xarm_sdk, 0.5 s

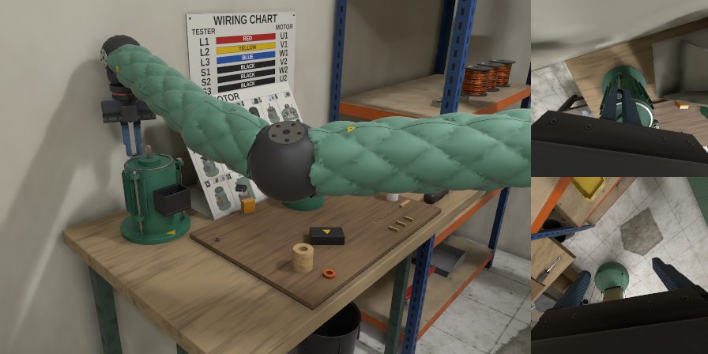R 686 -277 1133, 0 0 -100, 0 -100 0, 110. L 690 976 974, 0 0 -100, 1 -100 0, 10. Base. Camera -301 958 1296, 89 -27 -38, -29 -96 0
right.set_servo_cartesian([685.9, -276.5, 1133.2, 179.9, 0.1, 0.0])
right.set_gripper_position(850)
left.set_servo_cartesian([690.2, 975.8, 974.2, 179.9, -0.1, 0.6])
left.set_gripper_position(80)
base.move(0.0, 0.0, 0.0)

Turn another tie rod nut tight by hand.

right.set_servo_cartesian([685.9, -276.4, 1133.2, 179.9, 0.1, 0.0])
left.set_servo_cartesian([690.1, 975.4, 973.3, 179.9, 0.1, -0.2])
left.set_gripper_position(195)
